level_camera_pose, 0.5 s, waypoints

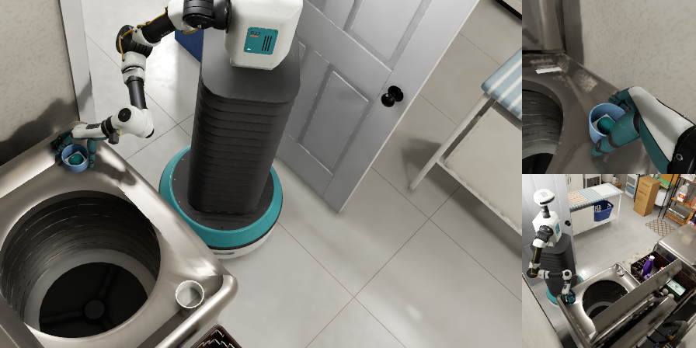R -306 1607 937, -33 84 -42, -94 -24 25, 93, tips 15 -7 125, 21 101 126, 4 101 125, -13 102 122, -28 100 104. Camera 1641, 15 86 50, 99 -17 0
R424902484467584458406476525093t500500500i500500500m500500500r500500500l500500500

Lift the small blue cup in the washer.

R424902484467584457406476525060t500511500i500492500m500487500r500486500l501488505
